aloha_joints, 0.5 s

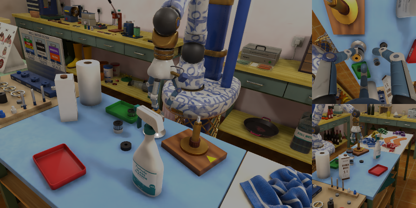R joints -23 14 -13 109 4 57 55, 462 86 166, 1 0 -100, 69 -72 0, 47, tips 0 -31 146, 27 16 146, -28 16 146. Torso joints 440. Base. Camera 1020 428 502, -75 -48 -47, -56 82 6
[-0.405, 0.250, -0.224, 1.895, 0.065, 0.996, 0.961, 0.33, 0.000, -0.031, 0.146, 0.027, 0.016, 0.146, -0.028, 0.016, 0.146, 0.440, 0.000, 0.000, 0.000]

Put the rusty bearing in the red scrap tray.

[-0.599, 0.270, -0.127, 1.827, 0.047, 1.040, 1.258, 0.33, 0.000, -0.031, 0.146, 0.027, 0.015, 0.146, -0.028, 0.016, 0.146, 0.440, 0.000, 0.000, 0.000]
